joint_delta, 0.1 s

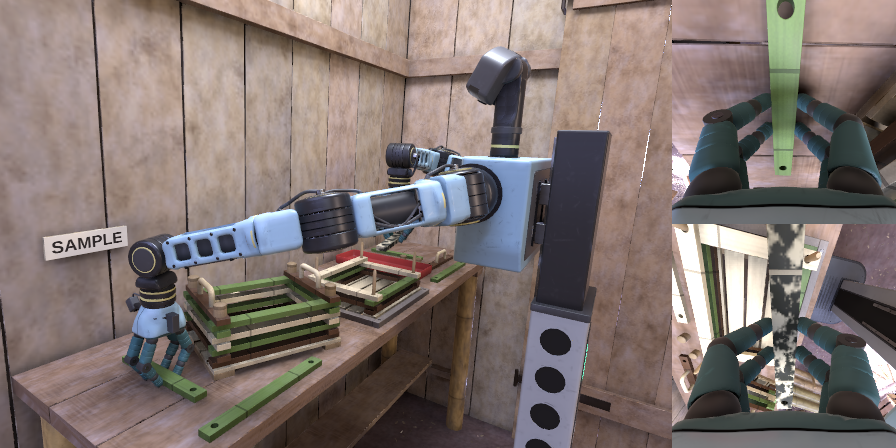R joints 98 27 -84 122 -79 94 85, 322 -29 190, 0 0 -100, -98 -20 0, 20, tips 18 -17 131, 19 19 131, -19 19 131, -19 -17 130. L joints 76 65 -92 45 -83 75 -111, 475 604 14, 0 0 -100, 0 -100 0, 20, tips 19 18 130, 19 -18 130, -19 -18 131, -19 18 131. Torso joints 638. Base. Camera -173 1026 437, 54 -82 -19, -83 -56 4

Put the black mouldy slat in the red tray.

R496593523496509533287486t500516493i500476490m500476489r500522490 L499500500499501498499485t500487495i498523490m498524489r498476489 B500500500
